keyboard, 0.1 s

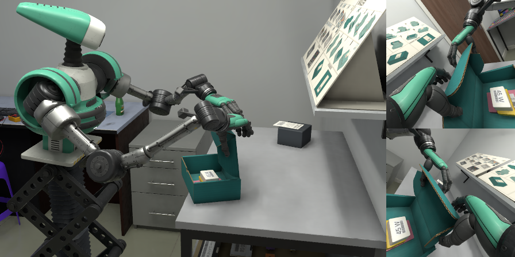R 125 454 1274, 25 91 34, 52 -42 74, 80, tips 14 -2 124, 21 93 125, 4 93 125, -12 93 122, -27 92 108. L 112 452 1414, 27 90 -35, -57 44 70, 79, tips 15 1 124, 21 -93 126, 4 -94 126, -12 -94 122, -28 -95 107. Base. Camera 636, 0 30 95, 100 1 0

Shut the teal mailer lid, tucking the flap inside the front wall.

R> z3 L> x1
